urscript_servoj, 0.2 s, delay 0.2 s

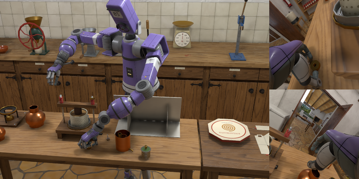R joints 96 95 -99 123 47 -17 41, 449 -330 1101, 43 15 -89, 86 24 45, 32, tips 15 23 125, 24 70 126, 6 70 125, -10 40 66. L joints 74 24 -96 59 63 -27 18, 574 78 823, 0 0 -100, -85 53 -1, 26, tips 17 -19 106, 17 -76 108, 6 -44 74, -10 -40 66. Torso joints 522. Base. Camera 1653 1230 1959, -72 -54 -43, -59 81 -2
servoj([1.6790, 1.6637, -1.7264, 2.1416, 0.8248, -0.2985, 0.7082]) # right
rq_move(169) # right
set_thumb([0.015, 0.023, 0.125]) # right
set_index([0.024, 0.070, 0.126]) # right
set_middle([0.006, 0.070, 0.125]) # right
set_ring([-0.010, 0.040, 0.066]) # right
servoj([1.2861, 0.4115, -1.6679, 1.0359, 1.1031, -0.4643, 0.3088]) # left
rq_move(186) # left
set_thumb([0.017, -0.019, 0.106]) # left
set_index([0.017, -0.076, 0.108]) # left
set_middle([0.006, -0.044, 0.074]) # left
set_ring([-0.010, -0.040, 0.066]) # left
set_torso([0.522])
set_base([0.000, 0.000, 0.0000])

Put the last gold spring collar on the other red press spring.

servoj([1.6790, 1.6632, -1.7267, 2.1408, 0.8250, -0.2977, 0.7082]) # right
set_thumb([0.015, 0.024, 0.125]) # right
set_index([0.024, 0.071, 0.126]) # right
set_middle([0.006, 0.071, 0.125]) # right
set_ring([-0.010, 0.041, 0.065]) # right
servoj([1.2702, 0.3952, -1.6671, 1.0096, 1.0985, -0.4495, 0.3045]) # left
rq_move(207) # left
set_thumb([0.017, -0.023, 0.106]) # left
set_index([0.017, -0.067, 0.107]) # left
set_ring([-0.010, -0.040, 0.065]) # left
set_base([0.000, 0.000, 0.0001])
